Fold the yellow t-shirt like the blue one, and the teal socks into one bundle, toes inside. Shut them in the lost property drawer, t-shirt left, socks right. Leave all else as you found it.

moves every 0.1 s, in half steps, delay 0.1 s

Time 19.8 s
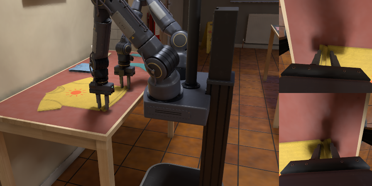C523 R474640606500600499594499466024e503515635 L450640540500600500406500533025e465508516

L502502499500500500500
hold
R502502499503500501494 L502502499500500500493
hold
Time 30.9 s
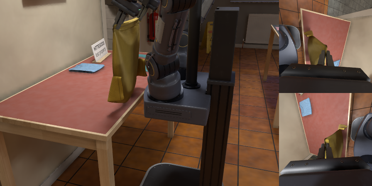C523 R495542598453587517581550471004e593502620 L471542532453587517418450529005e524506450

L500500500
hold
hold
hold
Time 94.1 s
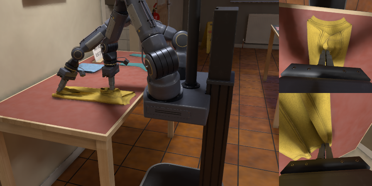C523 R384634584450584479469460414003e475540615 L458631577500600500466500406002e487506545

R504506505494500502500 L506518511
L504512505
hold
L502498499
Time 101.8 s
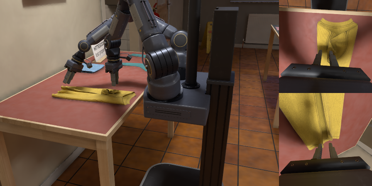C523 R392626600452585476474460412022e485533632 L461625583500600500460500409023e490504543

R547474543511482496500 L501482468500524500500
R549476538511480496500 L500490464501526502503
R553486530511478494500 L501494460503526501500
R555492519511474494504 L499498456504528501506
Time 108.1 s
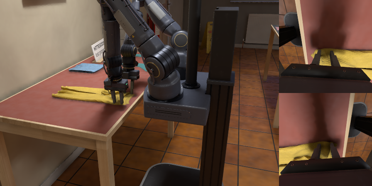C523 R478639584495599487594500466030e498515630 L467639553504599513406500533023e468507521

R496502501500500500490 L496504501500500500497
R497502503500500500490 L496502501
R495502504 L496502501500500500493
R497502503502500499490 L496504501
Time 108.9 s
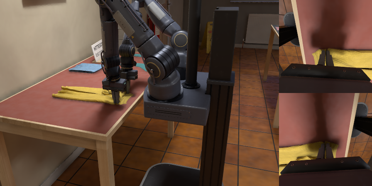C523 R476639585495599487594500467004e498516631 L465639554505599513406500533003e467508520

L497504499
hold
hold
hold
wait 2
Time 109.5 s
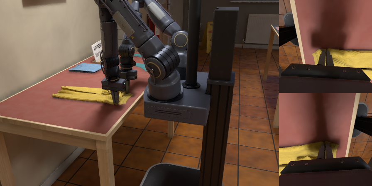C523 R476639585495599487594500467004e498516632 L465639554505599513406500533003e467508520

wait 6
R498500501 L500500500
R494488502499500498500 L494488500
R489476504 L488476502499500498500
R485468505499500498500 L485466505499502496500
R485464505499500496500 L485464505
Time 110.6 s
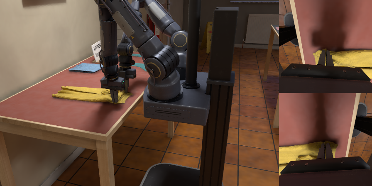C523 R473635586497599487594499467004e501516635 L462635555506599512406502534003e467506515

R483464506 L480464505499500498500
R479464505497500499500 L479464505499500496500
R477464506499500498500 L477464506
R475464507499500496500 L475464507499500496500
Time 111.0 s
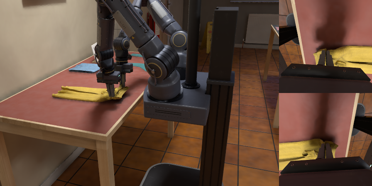C523 R469629587498599485594497467004e505515639 L458629556508599512406504534003e468504509

R473464507 L474466509
R471466508499498496500 L472466510499500498500
R471468508 L471466508499500498500
R469468509499500496500 L469468509499502496500
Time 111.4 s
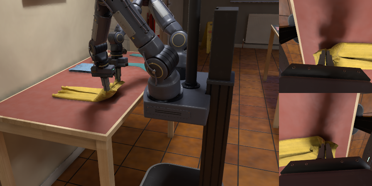C523 R463621589501599485594494467004e507515641 L452621558510599511406506534003e469504505

R466470512 L467470509
R464472513499500498500 L465472510499500496500
R463474511499500498500 L463474511
R463476511499500496500 L463476511499500498500
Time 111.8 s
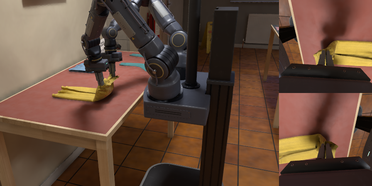C523 R456615591503599484594492467004e506516642 L445615560513599510407509534003e468505505

R463478511 L462478511499502498500
R465482510499498498500 L465482510
R477488506 L477488508499500498500
hold
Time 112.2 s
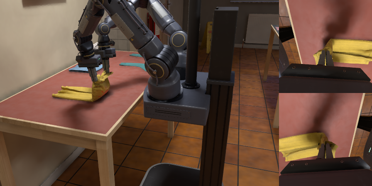C523 R448611594505598483594489468004e503518642 L437611563514598510407510535003e465507506

hold
hold
hold
hold
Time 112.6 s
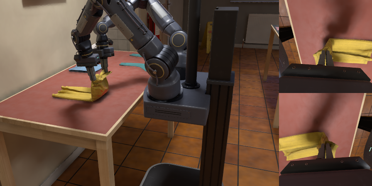C523 R448611594505598483594490468004e503518642 L437611563515598509407511535003e465507506

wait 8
R500498500 L497498499
R484494503499500498500 L484494503499500498500
R469490509 L469490509
R460490512499500496500 L460490512499500496500
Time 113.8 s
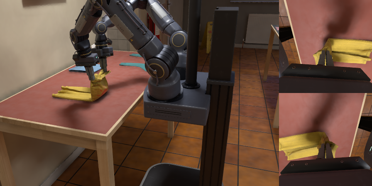C523 R444610594506598483594488468004e502520641 L433610564516598509407512535003e464508507

R458492513 L460492512
R460496512499500498500 L462496511499500498500
R462498511499500498500e470532498 L462498511499500498500
R462502511499500496500 L460502512499502498500
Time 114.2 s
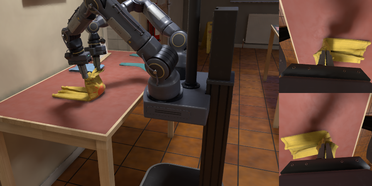C523 R434609598509598482594486468004e496525641 L423609567518598508407514535003e459513510

R460506512 L458504513499502498500
R462508511499500498500 L462508511499500496500
R462510511499500498500 L462510511
R462512511499500496500 L462514511499500498500
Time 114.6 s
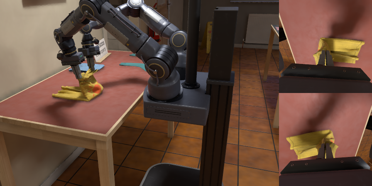C523 R427611600511598481594484469004e490531639 L415611569520598508408517535003e454519514

R462516511 L463516511499500498500
R465518510499498498500 L465518510499500498500
R466520512499498498500 L466520512499500498500
R468522511499500498500 L468522511499502498500
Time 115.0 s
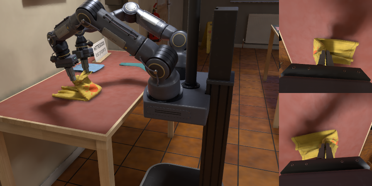C523 R418615602513597480593481470004e484539635 L407615572522597507408518535003e449527519

R469524509499500498500 L469524509499502496500
R471526508499500498500 L469526509
R471526508499500496500 L471528508499500498500
R473528507 L473528507497500499500
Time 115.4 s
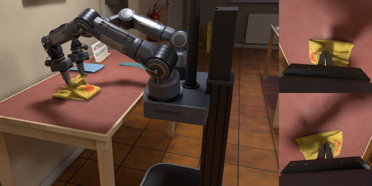C523 R412620605515597480593479470004e478547631 L401621574525597506409521536003e444537524

R475530507499500498500 L475528507497500499500
R477530508501500497500 L477528508499500498500
R479528507499500498500 L479528505499500498500
R480526505499498498500 L480528505499500496500
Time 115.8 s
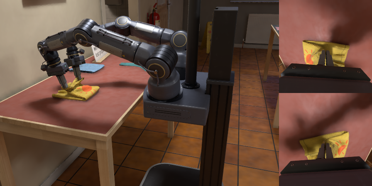C523 R406627606517596479593477470004e473557625 L395627575526596505409523536003e442548529

R481526507499498498500 L483528506
R482526504499500498500 L485526505499500498500
R491520503499500498500 L489520504499502498500
R500512500e486558443 L496512501
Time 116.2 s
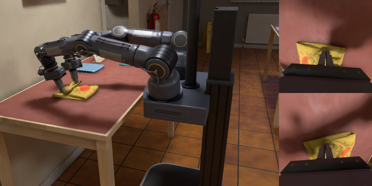C523 R402633607520596478592474471004e469570614 L391633577529596504410526536003e441561534

R504502501 L502502499500500500500
hold
R507498502
Re499510492
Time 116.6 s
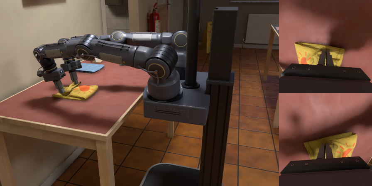C523 R402633607520596479592475471004e468572612 L391633577529596504410526536003e441563535

Re497514486
Re498518482
Re498518482
Re498518482
Re498518482 L506498498
Re498518482
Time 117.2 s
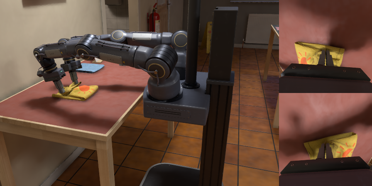C523 R402633607519596478592475471004e469571613 L391633577529596504410526536003e441562535

Re498518482
Re498520482
Re498518482
Re498518482
Re498518482
R504500501501500502500 L502500499501500502500
R503504501502502506500 L500504500502500506500
R501504502503502508516 L498504501503498508517
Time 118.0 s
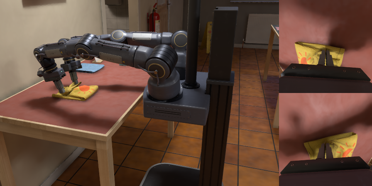C523 R401633607519596479592476471004e469569616 L391633577528596504410525536003e441561534

R499502503503502508500 L496502501503498509500
R494502502503500509526 L492500501503498509527
R491500505503502509500 L490500501503498509500
R491498505503502509500 L491498503503498509500
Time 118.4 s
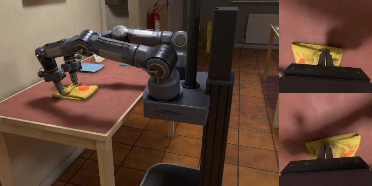C523 R400634608513597481594482470015e471564620 L389634577522597507408518535010e441557532

R494498502503502509500 L494498502503500509500
R494496502503500509500 L494498502503500509500
R491496503503500509500 L491496503503498509500
R485492505503502509500 L485492505503498509500
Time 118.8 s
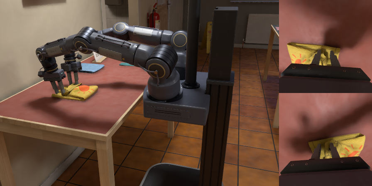C523 R398634609506598483594489468030e472561623 L387634578515598509407511535030e441553530

R481488507504502511500 L479486507504498511500
R479478507505502513500 L480476509505498513500
R481466507505502515500 L484466508505498513500
R491458505505502513500 L491460503505498513500
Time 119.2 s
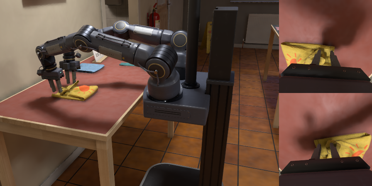C523 R393631610498599486594497467030e473558623 L382631580507599512406502534030e441550530

R504454501504502511500 L502454499504498511500
R509464497503502508500 L509462497503500508500
R508480497 L508480497
hold
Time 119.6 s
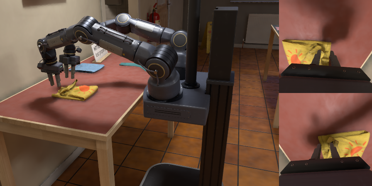C523 R393623610490599489594505465030e476549627 L382623580500599515406495533030e443541526

hold
hold
hold
hold
R500498500
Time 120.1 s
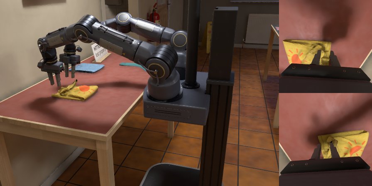C523 R393623611491599489594505465030e476550627 L382623580500599515406495533030e443542527

hold
hold
hold
R512494498501500502514 L512496498501500502513
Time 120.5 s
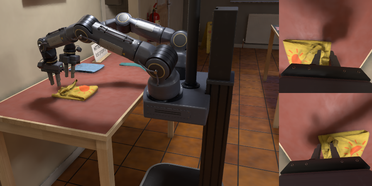C523 R393623611491599489594505465030e475550626 L382623580500599515406495533030e443542527

R521490495499500503533 L524494496503500503531
R526490495499500504500 L532492495
R527494493499500504540 L532494495503498503538
R523500494499500504540 L529500498
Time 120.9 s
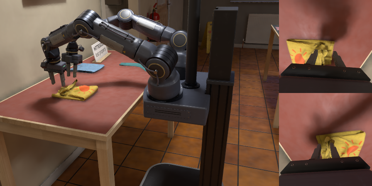C523 R398622609488599488594508465050e479544631 L388622579498599517406492532073e446534523

R520504495499500503532 L527504499503500501500
R516516497 L526516501
R511524496 L520528502
R508528497 L511532500
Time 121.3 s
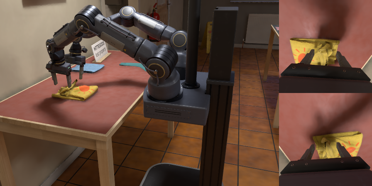C523 R401626608487598488593508465075e481542633 L393627579498598518406492532075e446532522

R504526499 L504530499
R502524499 L502528499
R500518500 L502522499
R497510503 L498512501
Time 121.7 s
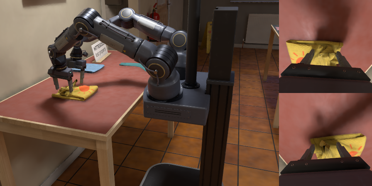C523 R400630609487598488593508465075e480545633 L393632579498598518406492532075e445535523

R493500505 L492502503
R491498503 L487496505
R488498502 L485496505
R487498505 L485498505
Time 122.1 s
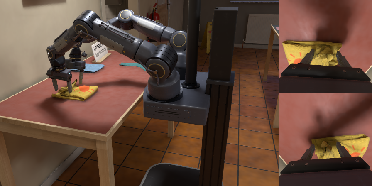C523 R398631610487598488593508465075e479547632 L390632580498598518406492532075e444538524

R485496505 L485496505
R484494503501500502500 L483494506501500502500
R484494503501502504500 L481492507501500504500
R482492504502502506500 L481490507501500504500
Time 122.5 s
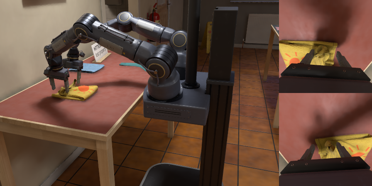C523 R394630611486598488593509465075e477549630 L386631581497598518406491532075e443541525

R482494504 L481486507501498504500
R480496505501500504500 L481488507501498504500
R480498505502500506500 L479494505502500506500
R481498507502500506500 L477498506502500506500
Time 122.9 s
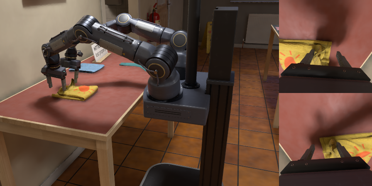C523 R390629612483598489593513465075e476551628 L381630583494598519406488532075e443543527

R481500507502502506500 L477498506502498506500
R480502505502502506500 L479498505
R482502504 L480500505502500506500
R485502505502500506500 L480502505502500506500
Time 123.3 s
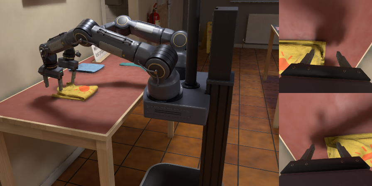C523 R385630613479597491592516464075e474554626 L376630584491598520406485531075e442546528

R487502505502500506500 L482502504502498506500
R487504505502502506500 L484504503502498506500
R487506505502502506500 L486504503503500508500
R491506503502500506500 L489508504502500506500
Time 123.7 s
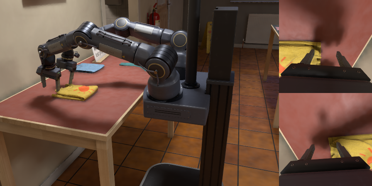C523 R382631614476597492591520464075e473557625 L372631585486597522407480530075e442549529

R492506503501500504500 L491508503501498504500
hold
L500500500501500502500
L502498499
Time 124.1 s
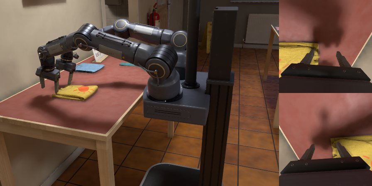C523 R381632614474596493591522464075e473558624 L371632586484596522407478529075e441551530

hold
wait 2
R502500499 L502500499
R501504502 L500504500
R501508502 L500508500
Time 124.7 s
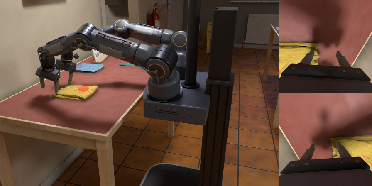C523 R381632615474596493591522464075e473558624 L371633586484596522407478529075e441551530

R501508502 L499508498
R502506499 L499506498
R502502499
R500486500 L502484499
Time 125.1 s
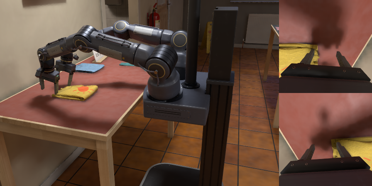C523 R380634615474596493591522464075e472560623 L370634586484596522407478529075e441553530

R501466502 L502466499
R508450499499500498500 L502452493499500498500
R516446497499500496500 L505450483498502494500
R518452496498498494500 L506458475497502492500
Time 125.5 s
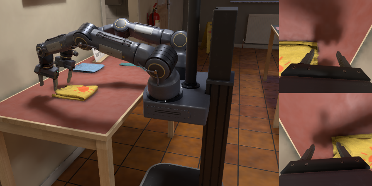C523 R381624615476597492591520464075e473555624 L370625584487597521407481530075e442549529

R522460496497500492503 L508468469499502492496
R526476495497510492500 L515482463502502489500
R529492492497520492504e510484511 L519492457504502488493
R532498489498526494500e509480514 L524500449506502487500
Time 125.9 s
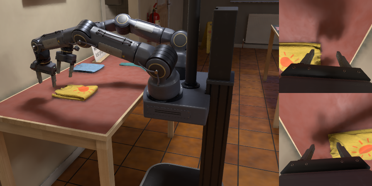C523 R386621614480598492588514455078e475550625 L373622576495597523406487531068e441545523

R537500485497528492507e512476511 L531502444508502487496
R541500484497530492500e512474509 L538502440508502487500
R544500480497532492500 L541504437508502487500
R545500478497532492500 L544506438506502487500
